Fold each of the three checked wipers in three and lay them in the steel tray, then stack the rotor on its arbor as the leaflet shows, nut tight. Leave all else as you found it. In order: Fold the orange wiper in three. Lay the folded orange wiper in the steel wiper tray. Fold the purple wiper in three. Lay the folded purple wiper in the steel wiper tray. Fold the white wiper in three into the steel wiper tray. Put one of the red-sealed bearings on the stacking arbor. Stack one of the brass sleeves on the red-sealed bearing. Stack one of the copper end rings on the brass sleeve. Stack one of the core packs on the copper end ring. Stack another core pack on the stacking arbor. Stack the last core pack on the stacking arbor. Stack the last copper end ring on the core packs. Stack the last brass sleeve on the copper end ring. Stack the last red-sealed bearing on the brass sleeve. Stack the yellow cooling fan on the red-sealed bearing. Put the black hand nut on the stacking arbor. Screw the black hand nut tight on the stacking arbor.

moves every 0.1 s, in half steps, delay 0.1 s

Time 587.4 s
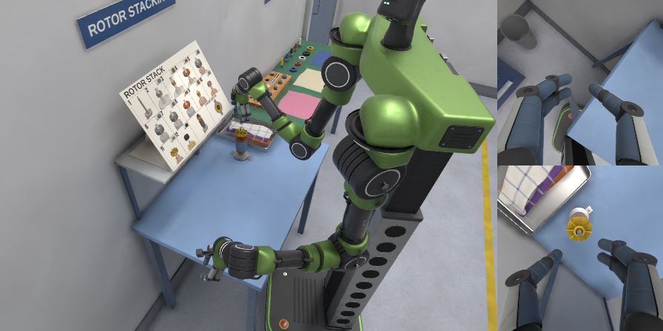C544 R493725557497600497552498415052t500464645i512534646m488533647e561717500 L471741376453588504486488598024t500521646i512480647m488480646e579719380

R502442498e498444502 L502444498e500444500
R502442498e498444502 L502442498e498444500
R502444498e498444502 L502446498e500444500
R502442500e498444502 L502442498e498444500
R502444500e498444502 L502444498e500444500
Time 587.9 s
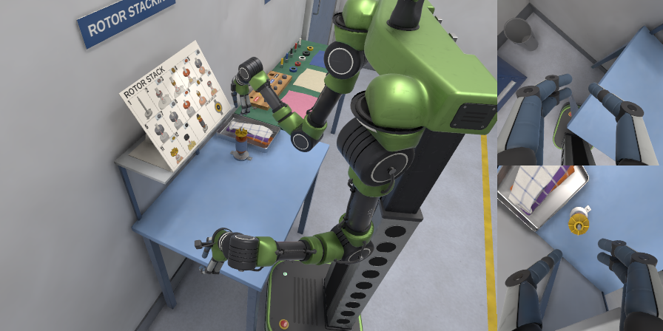C544 R493714557497600497552498415052t500464645i512534646m488533647e561706500 L471730376453588504486488598024t500521646i512480647m488480646e579708380

R502444500e498444502 L502444500e500444500
R502444498e498444502 L502444500e500444500
R502444498e500444500 L502446500e500444500
R502446498e500444500 L502446498e500444500
R502452498e502444498 L502452498e502444500
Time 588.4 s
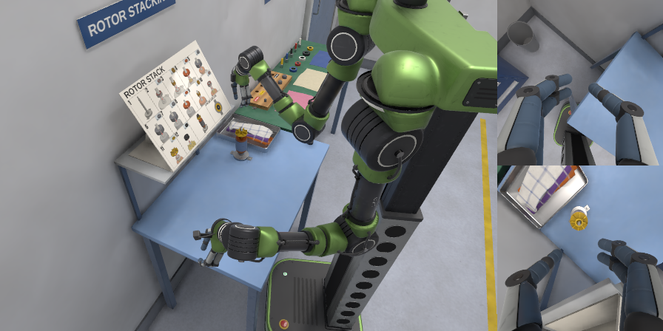C544 R493703557497600497552498415052t500464645i512534646m488533647e561695500 L471719376453588504486488598024t500521646i512480647m488480646e579696380

R502462498e505452497 L502462498e502450500
Re502468498 Le502468500
hold
hold
R502496498500500500500
